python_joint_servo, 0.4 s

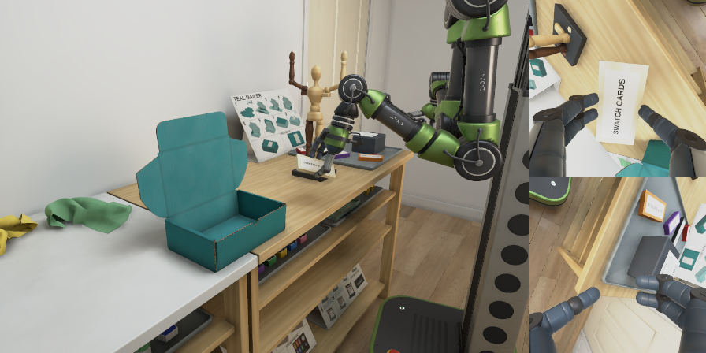R joints 79 -14 133 -2 -113 -99, 213 -468 99, 59 14 -79, 73 32 61, 42, tips 0 -30 129, 12 29 131, -12 29 130. L joints 5 -14 137 -16 -111 -66, 425 232 125, 52 -30 -80, -36 78 -52, 53, tips 0 36 145, 12 -33 147, -12 -33 146. Torso joints 638. Base. Camera 126 1216 436, 41 -85 -32, -90 -43 -1
right.servo_j([1.375, -0.252, 2.322, -0.034, -1.979, -1.736])
right.gripper.move(0.042)
right.move_thumb(0.000, -0.030, 0.129)
right.move_index(0.012, 0.029, 0.131)
right.move_middle(-0.012, 0.029, 0.130)
left.servo_j([0.094, -0.242, 2.385, -0.273, -1.929, -1.147])
left.gripper.move(0.053)
left.move_thumb(0.000, 0.036, 0.145)
left.move_index(0.012, -0.033, 0.147)
left.move_middle(-0.012, -0.033, 0.146)
torso.move(0.638)
base.move(0.000, 0.000, 0.000)

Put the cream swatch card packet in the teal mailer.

right.move_index(0.012, 0.030, 0.131)
left.servo_j([0.333, -0.015, 2.207, -0.369, -1.890, -1.697])
left.gripper.move(0.038)
left.move_thumb(0.000, 0.019, 0.142)
left.move_index(0.012, -0.019, 0.144)
left.move_middle(-0.012, -0.021, 0.144)
